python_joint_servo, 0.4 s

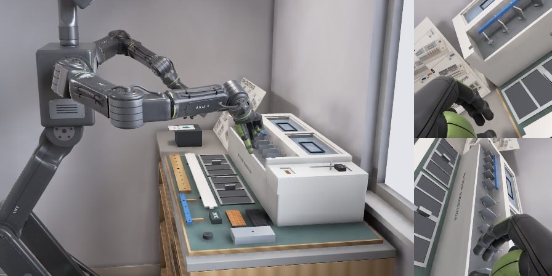R joints 76 62 -74 83 112 -56 -66, 564 -307 207, 31 1 -95, 30 95 11, 20, tips 15 29 124, 24 65 125, 6 64 125, -10 40 66, -22 39 60. L joints 113 67 -123 128 53 -59 74, 445 257 182, 0 0 -100, -100 -1 0, 11, tips 15 -34 124, 23 -60 125, 6 -60 125, -10 -40 66, -21 -40 59. Torso joints 450. Base. Camera 196 -1763 639, 15 95 -26, 99 -16 1
right.servo_j([1.330, 1.090, -1.292, 1.451, 1.958, -0.971, -1.155])
right.gripper.move(0.020)
right.move_thumb(0.015, 0.029, 0.124)
right.move_index(0.024, 0.065, 0.125)
right.move_middle(0.006, 0.064, 0.125)
right.move_ring(-0.010, 0.040, 0.066)
right.move_little(-0.022, 0.039, 0.060)
left.servo_j([1.973, 1.164, -2.155, 2.236, 0.917, -1.038, 1.293])
left.gripper.move(0.011)
left.move_thumb(0.015, -0.034, 0.124)
left.move_index(0.023, -0.060, 0.125)
left.move_middle(0.006, -0.060, 0.125)
left.move_ring(-0.010, -0.040, 0.066)
left.move_little(-0.021, -0.040, 0.059)
torso.move(0.450)
base.move(0.000, 0.000, 0.000)

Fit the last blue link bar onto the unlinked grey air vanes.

right.servo_j([1.303, 1.314, -1.345, 1.808, 1.728, -0.792, -0.642])
right.move_little(-0.021, 0.039, 0.060)
left.servo_j([1.973, 1.163, -2.155, 2.234, 0.917, -1.038, 1.293])
left.gripper.move(0.012)
left.move_index(0.023, -0.059, 0.125)
